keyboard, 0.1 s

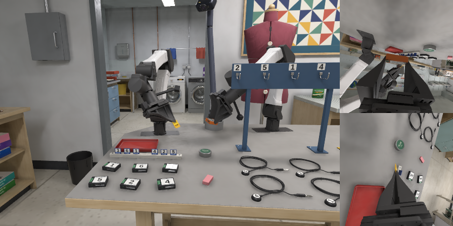R 11 224 828, 49 79 -38, 36 -58 -73, 1. L 198 253 924, -80 59 -15, 22 5 -97, 49. Camera 1152, 0 23 97, 100 1 0

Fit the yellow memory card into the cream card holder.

R> a8 f3 s5 i2 e3 j2 x1 L> a4 s1 q1 l1 x10
